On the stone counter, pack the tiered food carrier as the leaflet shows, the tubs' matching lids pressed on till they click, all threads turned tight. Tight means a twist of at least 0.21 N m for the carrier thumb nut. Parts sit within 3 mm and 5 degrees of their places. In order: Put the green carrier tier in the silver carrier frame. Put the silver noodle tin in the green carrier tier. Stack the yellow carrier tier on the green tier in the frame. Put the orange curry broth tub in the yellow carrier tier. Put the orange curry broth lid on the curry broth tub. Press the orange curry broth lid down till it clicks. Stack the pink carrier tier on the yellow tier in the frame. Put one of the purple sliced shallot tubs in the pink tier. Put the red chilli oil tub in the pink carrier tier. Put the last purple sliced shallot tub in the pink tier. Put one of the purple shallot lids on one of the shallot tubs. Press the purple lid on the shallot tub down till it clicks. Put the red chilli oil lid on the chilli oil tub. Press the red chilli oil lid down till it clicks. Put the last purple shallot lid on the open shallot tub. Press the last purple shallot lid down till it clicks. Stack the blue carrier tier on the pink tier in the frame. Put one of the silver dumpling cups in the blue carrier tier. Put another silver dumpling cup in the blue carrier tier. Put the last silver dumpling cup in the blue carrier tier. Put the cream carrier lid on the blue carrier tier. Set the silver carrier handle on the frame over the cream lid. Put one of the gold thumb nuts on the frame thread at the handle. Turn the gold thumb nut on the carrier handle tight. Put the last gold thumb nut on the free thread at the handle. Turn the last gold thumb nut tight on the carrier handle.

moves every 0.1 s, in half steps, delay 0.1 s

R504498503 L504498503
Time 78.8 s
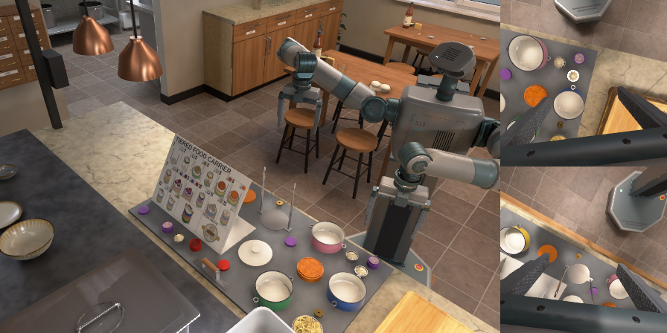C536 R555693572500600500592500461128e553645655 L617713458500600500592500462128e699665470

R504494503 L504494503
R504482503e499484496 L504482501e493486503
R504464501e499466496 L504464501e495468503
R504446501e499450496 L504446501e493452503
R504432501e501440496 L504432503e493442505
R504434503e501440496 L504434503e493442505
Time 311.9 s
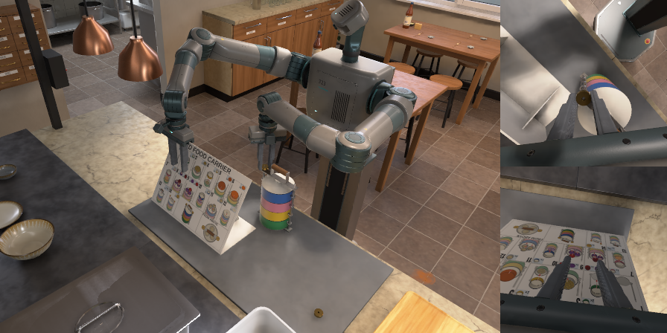C536 R445718538500600500428500569049e460628620 L524718542500600500599500510027e581655479

L504500503500648500500
L504500503500648500504
L504500503500646500500
L504500503500646500500
L504500503500646498500e498504502
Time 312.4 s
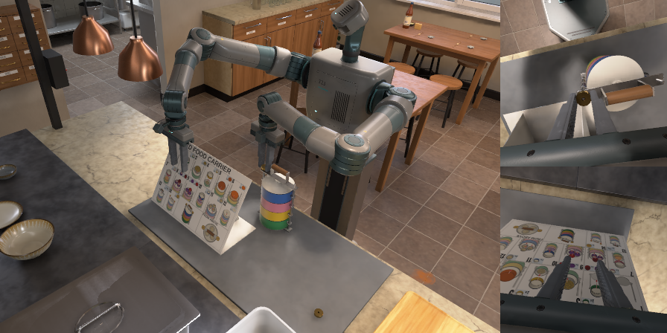C536 R445718538500600500428500569049e460628620 L524718542500600500559500419026e581657479

L504500503500646498500
L504500503500644498500
L504500501500632500500
L504500501500614500500
L504500501500582500500
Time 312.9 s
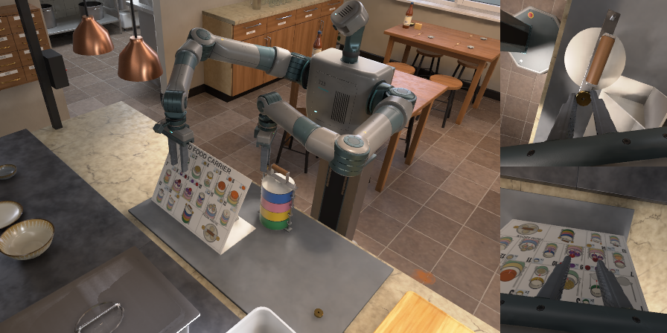C536 R445718538500600500428500569049e460628620 L524718542500600500464500407026e580657479

L504500501500544498510
L504500501500480500507
L504498501500420500500
L502498500500376500500
L502496500500360500500e500492500
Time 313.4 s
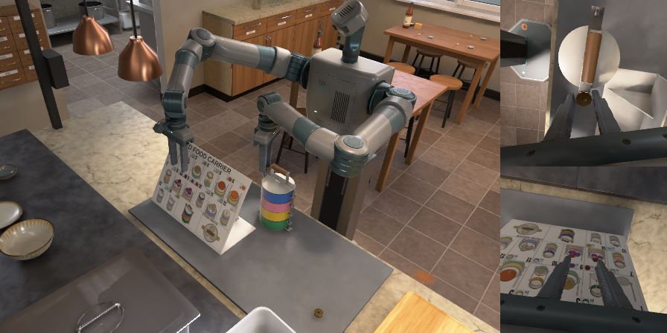C536 R445718538500600500428500569049e460628620 L524718542500600500463500407033e580658479

L504498501500354500500
L504498501500354500500
L504500501500354500500
L502498500500354500500
L502498500498354502500
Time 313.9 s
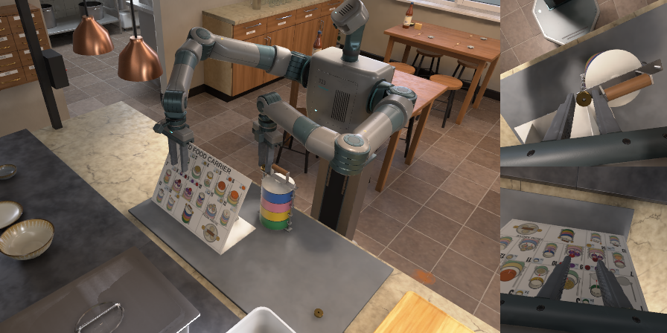C536 R445718538500600500428500569049e460628620 L524718542501600500560500420033e581657479

L504498501498354502500e502492498
L504498501498354502500
L504498501500354500500
L502496500500354500500
L502498500500354500500
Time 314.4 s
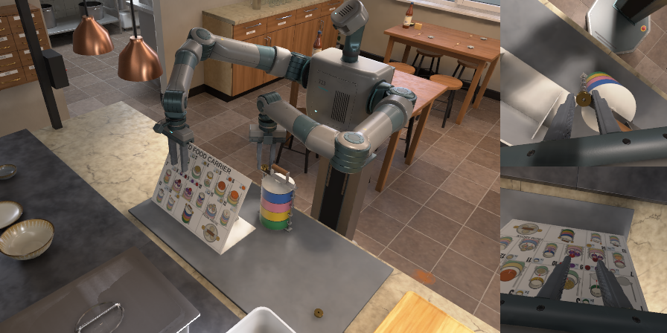C536 R445718538500600500428500569049e460628620 L524718542501600500599500512033e580655479

L504498501500354502500e505490497
L504500501500354502500
L504498501500354502500
L504498501500354500500
L504498499500354500500
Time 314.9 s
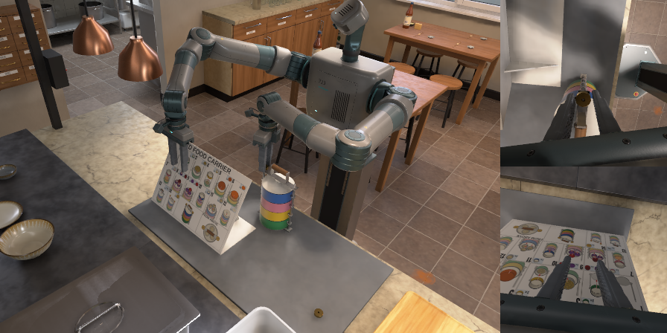C536 R445718538500600500428500569049e460628620 L524718542500600500541500591033e581653479

L504498499500354500500
L502498500498354500500e502488498
L502498500498354500500
L502498500498354500500
L504498501498354502500
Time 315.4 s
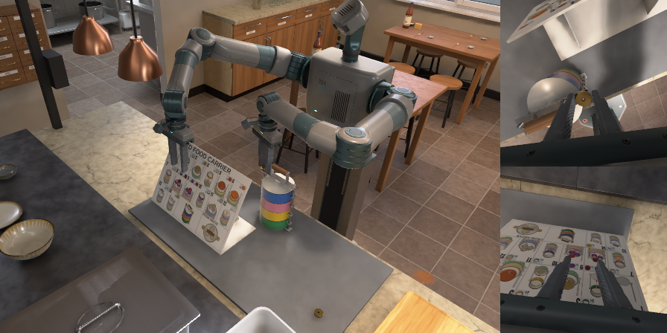C536 R445718538500600500428500569049e460628620 L524718542501600500442500581033e581651479

L504498501500354502500
L504498501500360502500
L504498501500388500500
L504498501500424500500
L502498500500460500500
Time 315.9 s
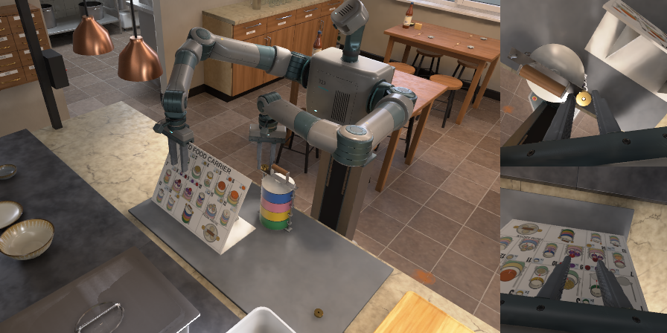C536 R445718538500600500428500569049e460628620 L524718542500600500400500501033e581649479

hold
hold
L504498501500500500488
hold
hold
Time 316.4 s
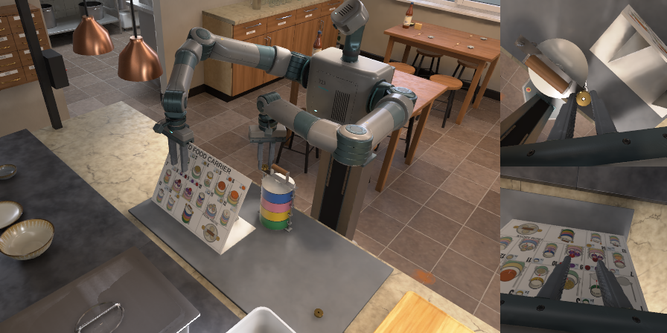C536 R445718538500600500428500569049e460628620 L524718542500600500401500489026e581649479

hold
L504498501500500500493
L504498501500500500504
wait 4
L504498501500546500500e500502500
L504498501500592500500
L504498501500630500500
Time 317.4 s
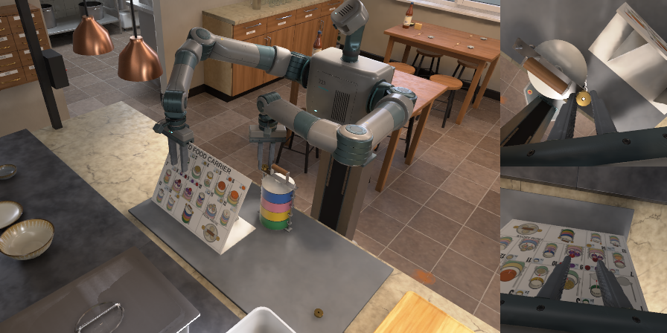C536 R445718538500600500428500569049e460628620 L524718542500600500400500500026e581649479

L504498501500642500500
L502498500500644500500
L502498500500646500500
L502498500500646500500
L502498500500646500500
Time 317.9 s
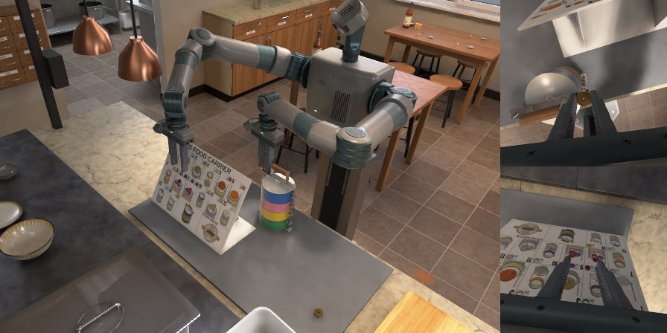C536 R445718538500600500428500569049e460628620 L524718542500600500446500584026e581651479

L502498500500646500500
L502498500502646498500
L502498500502646498500e500506500
L502498502500646498500
L502498502502646500500
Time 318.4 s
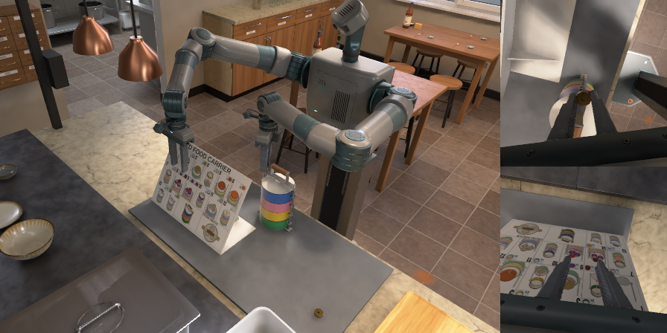C536 R445718538500600500428500569049e460628620 L524718542500600500545500589026e581653479

L502498502502646500500
L504498503502646500500
L504498503502646498500
L504498503500646498500
L504498503500646498500
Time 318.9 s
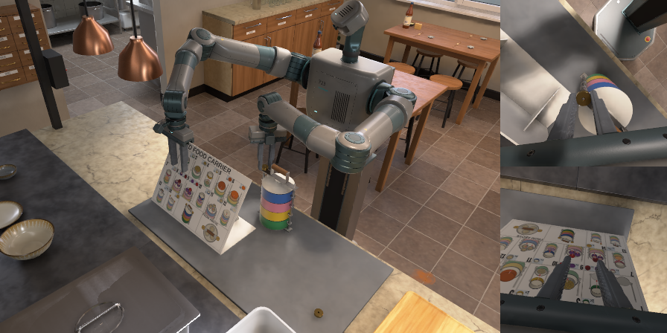C536 R445718538500600500428500569049e460628620 L524718542500600500600500507026e581655479

L504498503500646498500
L504498503500646498500e498506502
L504498503500646498500
L504498503500646498500
L504498503500646498500
